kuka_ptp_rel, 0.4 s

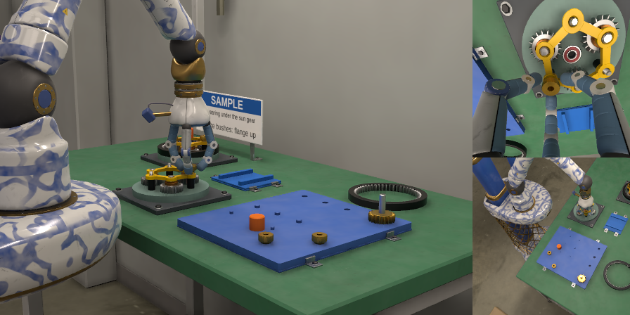R joints -22 28 -8 113 6 40 -35, 469 112 896, 0 0 -100, 70 71 0, 31, tips 0 -23 146, 20 12 147, -20 12 147. Torso joints 529. Base. Camera -350 -1003 1223, 63 74 -22, 76 -65 0

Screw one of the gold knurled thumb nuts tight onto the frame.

PTP_REL {A1 8.62, A2 0.03, A3 10.36, A4 -0.05, A5 -7.32, A6 -0.11, A7 -41.65}
GRIP(31.1)
